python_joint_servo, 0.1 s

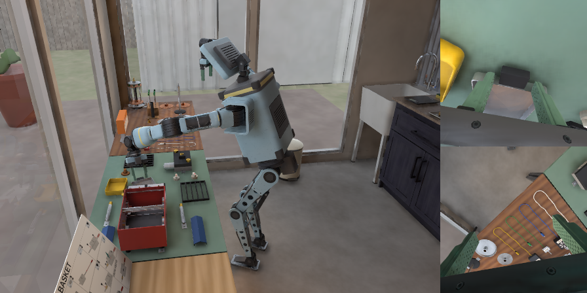R joints 140 36 -75 101 -59 114 -105, 399 -166 1254, 0 0 -100, 0 100 0, 110. L joints 108 42 -119 55 -85 85 -26, 526 489 827, -33 27 -90, -64 -77 0, 56. Torso joints 444. Base. Camera -524 1843 1840, 34 -83 -45, -92 -38 0
right.servo_j([2.447, 0.624, -1.309, 1.756, -1.037, 1.998, -1.837])
right.gripper.move(0.110)
left.servo_j([1.892, 0.726, -2.073, 0.963, -1.492, 1.490, -0.451])
left.gripper.move(0.056)
torso.move(0.444)
base.move(0.000, 0.000, 0.000)

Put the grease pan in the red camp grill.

left.servo_j([1.880, 0.722, -2.072, 0.953, -1.493, 1.481, -0.454])
